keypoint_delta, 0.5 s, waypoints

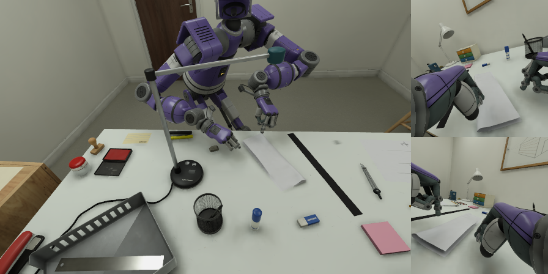R 88 561 565, 63 76 -14, 39 -47 -79, 0, tips 21 44 80, 18 46 124, 6 43 74, -10 41 66. L 198 532 623, -15 92 -37, -43 27 86, 0, tips 21 -44 80, 18 -48 125, 6 -44 74, -10 -40 66. Camera 602, -6 66 75, 100 8 0

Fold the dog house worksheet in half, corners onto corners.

R503451480479513509480517507t500500500i500502501m500499500r500500500 L537466505495502510495504509t500500500i499500500m500500501r500500500
